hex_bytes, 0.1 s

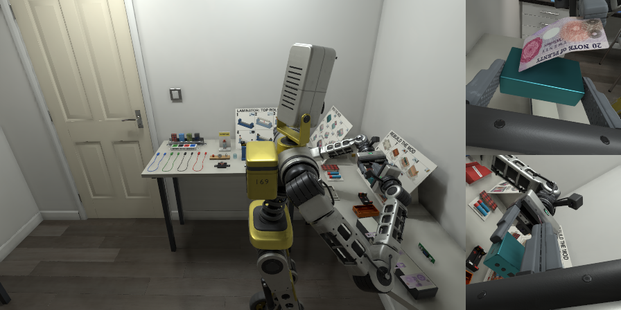R 547 557 951, 11 1 99, 30 -95 -2, 0. L 588 619 989, -2 29 -96, -99 9 5, 89. Base. Camera 868, -2 45 89, 100 4 0

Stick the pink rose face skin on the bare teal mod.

7F67F27F97777F184EFFC800800800800800800471800800800
